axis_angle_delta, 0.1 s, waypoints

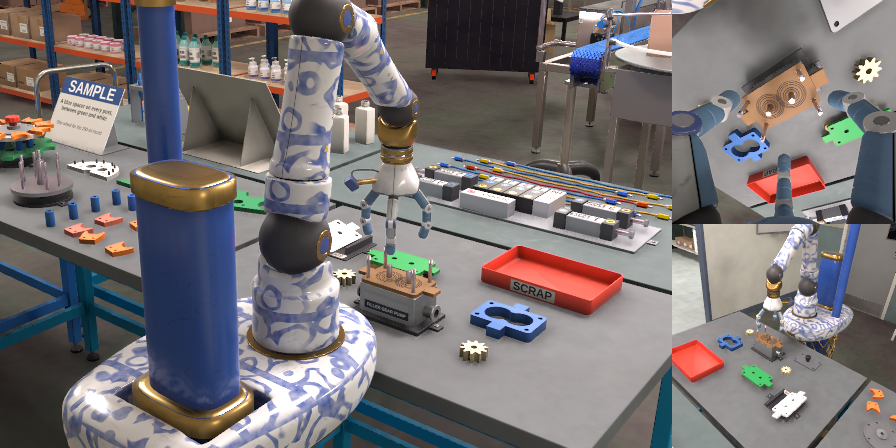R 397 43 169, -1 -1 -100, 87 48 -1, 105, tips 0 -61 147, 52 30 147, -52 30 146. Base. Camera -877 -813 784, 73 57 -36, 62 -79 1

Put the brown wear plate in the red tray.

position: 0.1 2.4 -2.0; rotation: 0.19 -0.02 -0.98 2.8; gripper: 10.6; thumb: 0.0 0.1 0.0; index: 0.0 0.0 0.0; middle: 0.0 0.0 0.0
base: 0.1 -0.1 0.0
